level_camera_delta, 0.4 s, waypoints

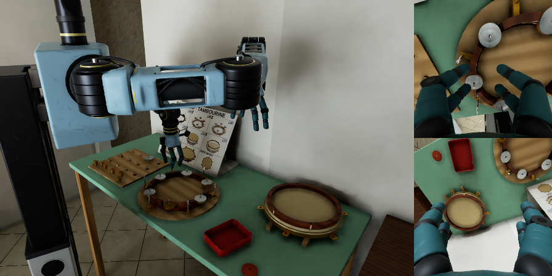R 135 287 850, 0 100 0, -46 0 89, 112, tips 19 -66 131, 19 66 131, -19 66 131, -19 -66 131. L -149 548 1060, 1 100 0, 57 -1 -82, 40, tips 18 28 131, 19 -28 131, -19 -28 131, -19 28 131. Base. Camera 651, 0 38 92, 100 0 0

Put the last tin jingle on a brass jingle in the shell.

R500500500500500500500 L398500639500522500499i500500500m500501500r500500500
